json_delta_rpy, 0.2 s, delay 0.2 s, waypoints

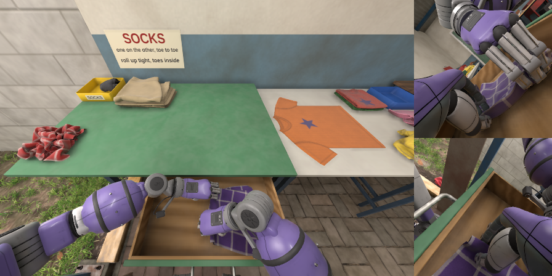R 252 -21 730, 1 -5 -100, 0 100 -5, 7, tips 15 38 123, 21 60 125, 4 61 125, -13 61 122. L 366 -21 733, 17 -49 -86, 9 87 -48, 8, tips 15 -37 123, 21 -59 125, 4 -60 125, -13 -60 122. Base. Head 0 48. Camera 173 0 1285, 67 0 -74, 0 -100 0

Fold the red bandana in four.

{"right": {"position": {"x": -0.1, "y": 7.4, "z": 0.9}, "grip": 0.28, "thumb": {"thumb_x": -0.5, "thumb_y": -13.6, "thumb_z": 1.6}, "index": {"index_x": 0.2, "index_y": 9.4, "index_z": 0.5}, "middle": {"middle_x": 0.1, "middle_y": 8.7, "middle_z": 0.6}, "ring": {"ring_x": 0.0, "ring_y": 9.1, "ring_z": 0.0}}, "left": {"position": {"x": -0.1, "y": 7.2, "z": 2.5}, "rotation": {"roll": 0.0, "pitch": 0.1, "yaw": 0.1}, "grip": 0.28, "thumb": {"thumb_x": -0.7, "thumb_y": 12.6, "thumb_z": 1.2}, "index": {"index_x": -0.1, "index_y": -9.3, "index_z": 0.7}, "middle": {"middle_x": 0.1, "middle_y": -8.4, "middle_z": 0.4}, "ring": {"ring_x": 0.0, "ring_y": -8.8, "ring_z": -0.3}}, "base": {"forward": -0.4, "left": 0.1, "turn_left": 0.0}, "head": {"pan": 0.0, "tilt": -0.2}}
